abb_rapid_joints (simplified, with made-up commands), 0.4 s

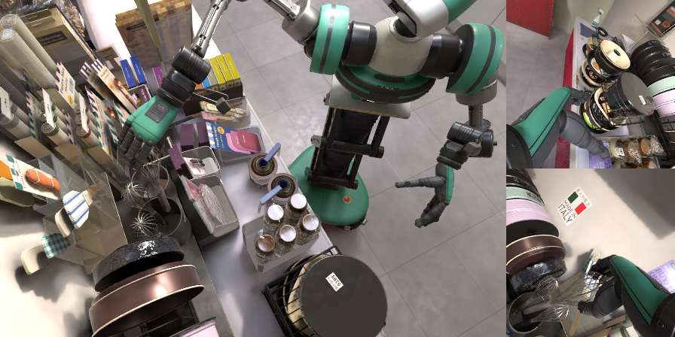R joints 3 130 -4 89 90 -34 30, 528 -569 1382, 33 -35 -88, 88 -22 42, 54, tips 15 12 125, 21 83 125, 4 81 126, -13 78 121, -28 78 109. L joints 21 30 -19 141 24 -91 115, 444 85 1195, 43 -77 -47, -71 -61 35, 96, tips 15 12 123, 21 -106 124, 4 -106 125, -13 -107 122, -28 -104 102. Torso joints 387. Camera 799 -275 2006, -42 -8 -90, -20 98 0
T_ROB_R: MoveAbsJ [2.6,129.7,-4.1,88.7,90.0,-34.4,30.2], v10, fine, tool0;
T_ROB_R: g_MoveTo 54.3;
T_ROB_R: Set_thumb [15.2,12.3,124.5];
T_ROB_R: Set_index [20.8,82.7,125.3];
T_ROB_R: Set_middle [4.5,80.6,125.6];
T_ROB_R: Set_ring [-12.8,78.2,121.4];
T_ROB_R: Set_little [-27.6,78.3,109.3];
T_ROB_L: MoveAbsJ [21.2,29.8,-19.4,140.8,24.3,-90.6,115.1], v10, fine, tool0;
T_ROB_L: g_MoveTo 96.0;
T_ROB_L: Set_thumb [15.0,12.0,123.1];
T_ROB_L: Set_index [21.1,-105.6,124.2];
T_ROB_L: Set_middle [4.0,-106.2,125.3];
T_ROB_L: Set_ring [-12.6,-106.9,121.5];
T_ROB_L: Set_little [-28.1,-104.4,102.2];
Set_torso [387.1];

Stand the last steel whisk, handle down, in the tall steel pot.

T_ROB_R: MoveAbsJ [-2.3,130.3,-0.6,86.3,90.4,-33.6,30.6], v50, fine, tool0;
T_ROB_R: g_MoveTo 39.6;
T_ROB_R: Set_thumb [15.3,23.2,123.5];
T_ROB_R: Set_index [20.9,76.0,125.2];
T_ROB_R: Set_middle [4.3,75.7,125.0];
T_ROB_R: Set_ring [-12.8,78.0,121.4];
T_ROB_R: Set_little [-27.6,78.1,109.4];
T_ROB_L: MoveAbsJ [21.2,29.8,-19.3,140.8,24.4,-90.5,115.1], v10, fine, tool0;
